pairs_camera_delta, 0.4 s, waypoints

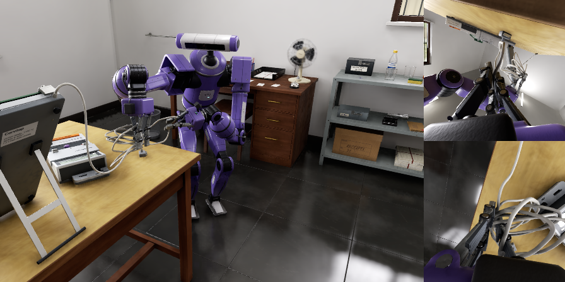R -267 6 1140, 1 98 20, -93 -7 37, 9. L -197 -72 1419, -82 27 -50, 50 77 -41, 0. Camera 1376, 1 -92 -40

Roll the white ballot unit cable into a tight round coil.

R: position x=+1 y=-4 z=-2 rotation rx=-0.3 ry=-0.1 rz=+0.2 grip=-3 | L: position x=+0 y=+0 z=+0 rotation rx=+0.1 ry=+0.2 rz=-0.4
